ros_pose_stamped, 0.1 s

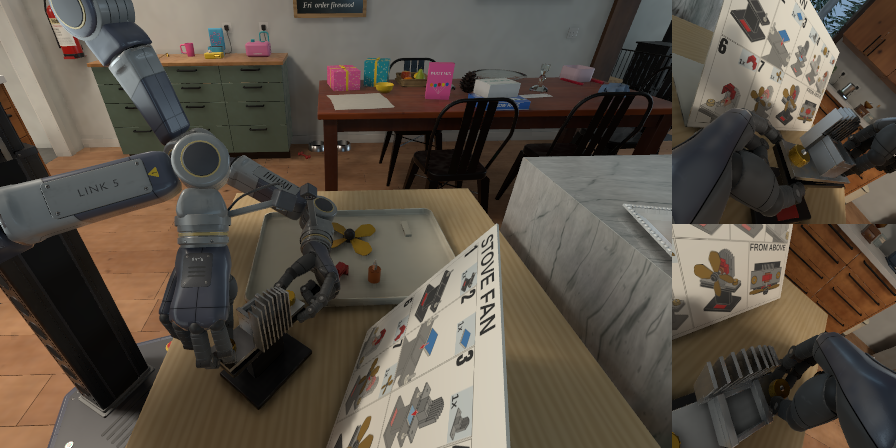R 540 -57 112, 0 1 -100, 48 -88 -1, 14, tips 13 33 124, 25 62 125, 6 61 124, -10 40 62, -21 40 56. L 561 60 83, -19 -97 -17, -98 20 0, 28, tips 16 -19 124, 16 -79 125, 7 -45 63, -10 -43 56, -22 -42 51. Base. Camera 801 -249 497, -37 74 -56, 90 45 -1
right_pose: {position: {x: 0.5395, y: -0.0573, z: 0.1122}, orientation: {x: -0.969, y: -0.249, z: 0.000, w: 0.003}}
right_gripper: {position: 0.0138}
right_thumb: {thumb_x: 0.0133, thumb_y: 0.0329, thumb_z: 0.1235}
right_index: {index_x: 0.0246, index_y: 0.0622, index_z: 0.1249}
right_middle: {middle_x: 0.0055, middle_y: 0.0612, middle_z: 0.1245}
right_ring: {ring_x: -0.0097, ring_y: 0.0405, ring_z: 0.0617}
right_little: {little_x: -0.0209, little_y: 0.0401, little_z: 0.0555}
left_pose: {position: {x: 0.5611, y: 0.0599, z: 0.0833}, orientation: {x: 0.485, y: -0.591, z: 0.408, w: 0.498}}
left_gripper: {position: 0.0284}
left_thumb: {thumb_x: 0.0165, thumb_y: -0.0186, thumb_z: 0.1243}
left_index: {index_x: 0.0161, index_y: -0.0789, index_z: 0.1253}
left_middle: {middle_x: 0.0066, middle_y: -0.0451, middle_z: 0.0625}
left_ring: {ring_x: -0.0103, ring_y: -0.0429, ring_z: 0.0558}
left_little: {little_x: -0.0218, little_y: -0.0419, little_z: 0.0506}
base: {forward: 0.0000, left: 0.0000, turn_left: 0.000}

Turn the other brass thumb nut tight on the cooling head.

right_pose: {position: {x: 0.5398, y: -0.0564, z: 0.1126}, orientation: {x: -0.999, y: -0.046, z: -0.001, w: 0.003}}
right_gripper: {position: 0.0000}
right_thumb: {thumb_x: 0.0173, thumb_y: 0.0503, thumb_z: 0.1176}
right_index: {index_x: 0.0221, index_y: 0.0527, index_z: 0.1219}
right_middle: {middle_x: 0.0056, middle_y: 0.0532, middle_z: 0.1215}
right_ring: {ring_x: -0.0097, ring_y: 0.0404, ring_z: 0.0605}
right_little: {little_x: -0.0209, little_y: 0.0400, little_z: 0.0540}
left_pose: {position: {x: 0.5610, y: 0.0602, z: 0.0838}, orientation: {x: 0.486, y: -0.591, z: 0.408, w: 0.499}}
left_gripper: {position: 0.0134}
left_thumb: {thumb_x: 0.0210, thumb_y: -0.0527, thumb_z: 0.1133}
left_index: {index_x: 0.0194, index_y: -0.0447, index_z: 0.1152}
left_middle: {middle_x: 0.0066, middle_y: -0.0443, middle_z: 0.0630}
left_ring: {ring_x: -0.0105, ring_y: -0.0432, ring_z: 0.0556}
left_little: {little_x: -0.0214, little_y: -0.0419, little_z: 0.0505}
